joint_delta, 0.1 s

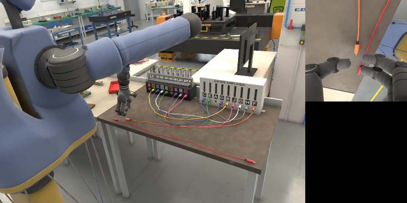R joints 97 21 -117 125 -58 -8 -5, 529 26 60, -3 14 -99, -97 -25 -1, 21, tips 0 -23 158, 15 21 160, -15 21 160. Torso joints 790. Base. Camera -346 -898 779, 70 55 -47, 57 -81 -10

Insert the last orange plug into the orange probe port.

R499501500499501499499501t500501500i500500500m500500500 B500500500
